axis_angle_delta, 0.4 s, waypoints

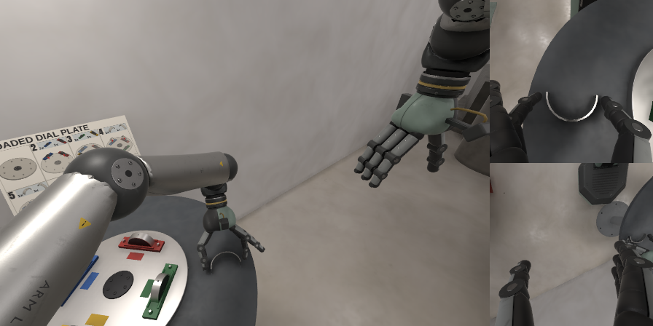R 432 -383 342, -1 0 -100, 0 100 0, 126, tips 0 -75 145, 23 74 147, 0 74 147, -23 74 147. L 507 -27 29, -57 -6 -82, -9 100 -1, 92, tips 0 56 145, 23 -102 129, 0 -54 147, -23 -102 129. Base. Camera 143 -18 584, 82 -15 -55, -18 -98 0

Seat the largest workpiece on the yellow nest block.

right position: 0.0 0.0 0.0; rotation: 0.22 -0.98 -0.01 0.8
left position: -0.2 -0.1 -1.1; rotation: -0.16 -0.31 -0.94 0.5; gripper: 9.3; thumb: 0.0 -0.1 0.0; index: 0.0 0.0 0.0; middle: 0.0 0.0 0.0; ring: 0.0 -0.1 -0.1
base: 0.0 -0.1 0.0
